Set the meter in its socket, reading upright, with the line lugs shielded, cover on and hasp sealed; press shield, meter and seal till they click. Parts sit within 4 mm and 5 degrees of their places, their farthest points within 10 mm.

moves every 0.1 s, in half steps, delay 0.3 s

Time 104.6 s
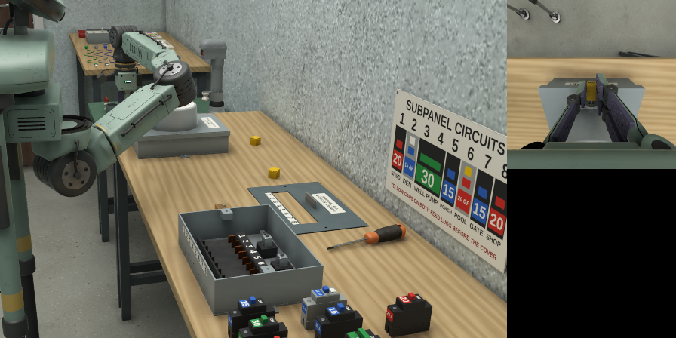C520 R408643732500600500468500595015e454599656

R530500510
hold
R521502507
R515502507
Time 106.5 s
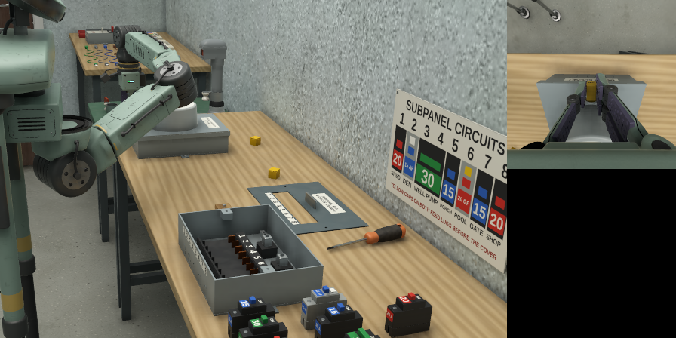C520 R410643733500600500468500595015e454599656

hold
hold
R500494500
R499482501
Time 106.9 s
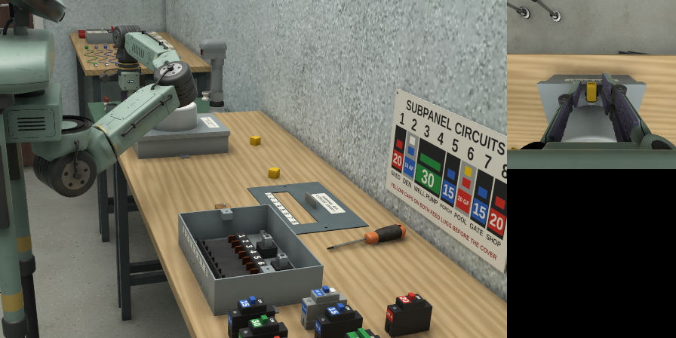C520 R410643733500600500468500595034e454599656

R493458498
R485432496e477466500
R466412488e465454501
R442402481
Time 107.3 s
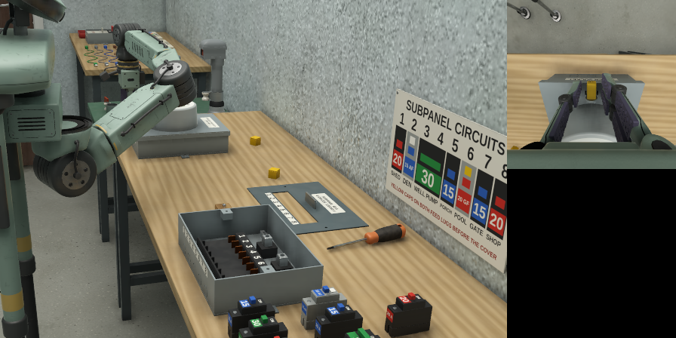C520 R409641733500600500468500595034e453599656

R430408476e453474520
R431416478e454480519
R448440484
R463458488
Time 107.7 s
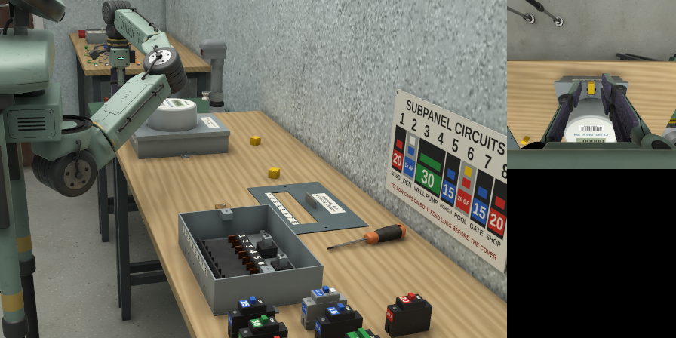C520 R401623730500600500468500595034e447591656

R479478493
hold
R500500500
hold
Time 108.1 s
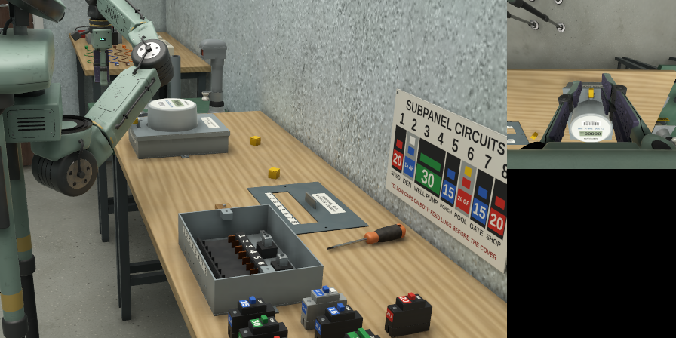C520 R391611727500600500468500595034e439587659

hold
hold
hold
hold
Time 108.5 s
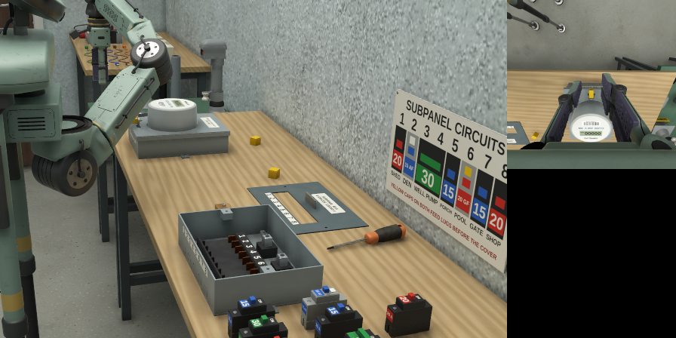C520 R391611726500600500468500595034e438586659

hold
hold
hold
hold
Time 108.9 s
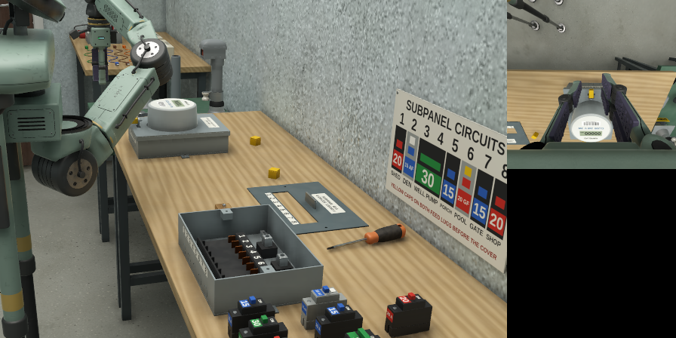C520 R391611726500600500468500595034e438586659

done
